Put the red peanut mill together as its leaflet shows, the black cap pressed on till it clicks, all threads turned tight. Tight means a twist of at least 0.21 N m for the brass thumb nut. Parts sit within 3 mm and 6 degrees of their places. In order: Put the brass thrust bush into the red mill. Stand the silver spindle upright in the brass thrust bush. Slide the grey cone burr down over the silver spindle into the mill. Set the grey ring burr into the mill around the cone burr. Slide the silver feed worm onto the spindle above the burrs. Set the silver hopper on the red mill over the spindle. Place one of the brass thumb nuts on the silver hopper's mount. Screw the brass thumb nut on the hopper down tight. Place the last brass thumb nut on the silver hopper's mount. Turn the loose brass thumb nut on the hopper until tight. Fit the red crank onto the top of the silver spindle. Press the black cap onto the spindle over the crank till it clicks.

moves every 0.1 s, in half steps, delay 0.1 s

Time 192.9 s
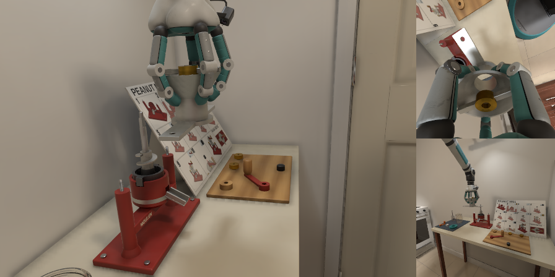C515 R489510365500600500488500401047t500468644i528491645m519525645r482526645l471490645e576397345

R426472549500504500500i481508490l520509490
R429488546
R447500533500502503500
R467504520
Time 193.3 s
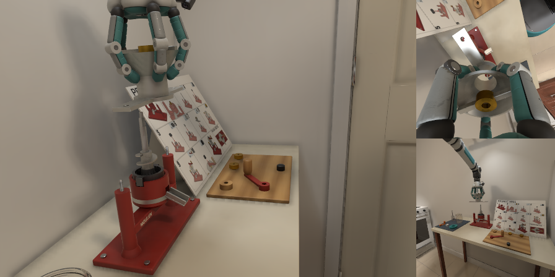C515 R473504376501600500486500401047t500468644i528491645m518525645r482526645l471490645e566409350

R487500509
hold
hold
hold
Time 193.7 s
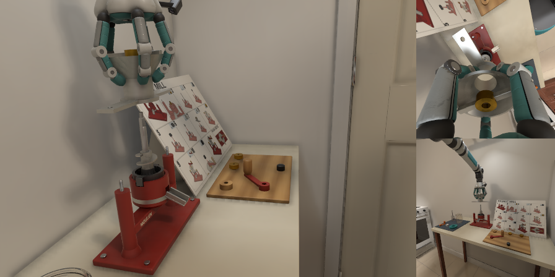C515 R468505378500600500485500401047t500468644i528491645m518525645r482526645l471490645e563413352

R501514502498500501500
R501534502497500500500
R504550502496500498500
R503558500
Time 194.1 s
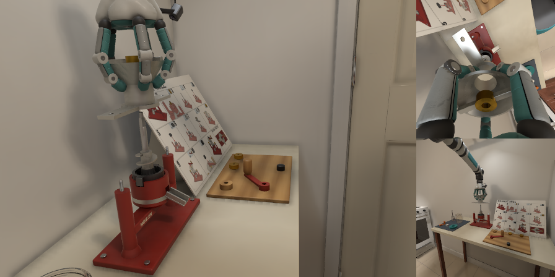C515 R468509378500600499485499401047t500468644i528491645m518525645r482526645l471490645e562415352

R503562500
R502560499
R504544499
R503526500
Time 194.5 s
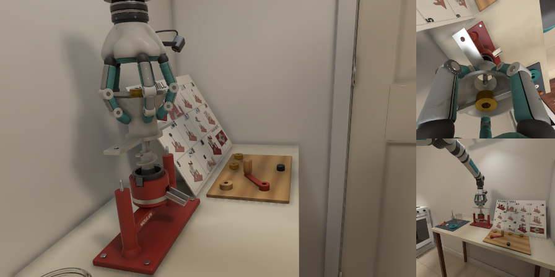C515 R468523379501600498485498401047t500468644i528491645m518525645r482526645l471490645e558421353

R503516500t500508498i481509491r512484492l520510490
R502514499
R502514499
R503514500
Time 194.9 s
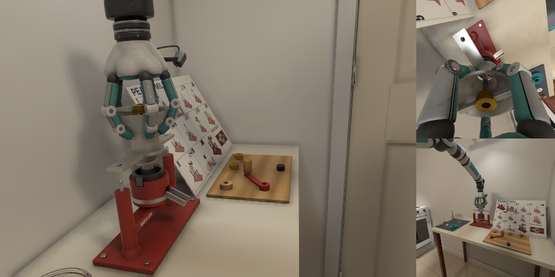C515 R468528379501600498485498401047t500468645i528491645m519525645r482526645l470491645e557423354

R503514500
R503514500
R502514499
R503514500
